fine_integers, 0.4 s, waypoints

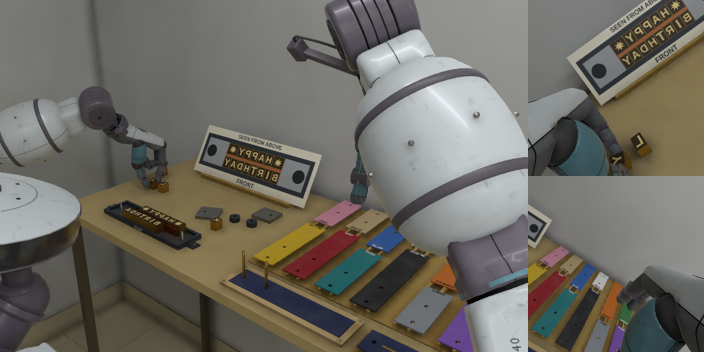R 651 -320 287, 0 0 -100, 100 0 0, 119, tips 21 -14 152, 30 130 154, 6 130 155. L 803 433 28, 4 0 -100, -100 6 -4, 4, tips 22 -41 154, 24 -76 155, 8 -54 93. Base. Camera 25 -616 562, 71 59 -38, 64 -77 1
65056,-32028,28654,22211,22209,0,11900,2127,-1357,15191,2995,12958,15361,573,13026,15451,80291,43308,2802,-21369,22677,-405,436,2158,-4051,15386,2382,-7610,15544,831,-5444,9269,0,0,0

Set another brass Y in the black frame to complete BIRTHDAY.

65057,-32028,28654,22211,22209,1,11900,2124,-1353,15192,2996,12954,15362,572,13022,15453,80297,43305,3210,-21370,22679,-400,31,2255,-5262,15033,2573,-6503,15202,833,-5387,8769,-10,5,0
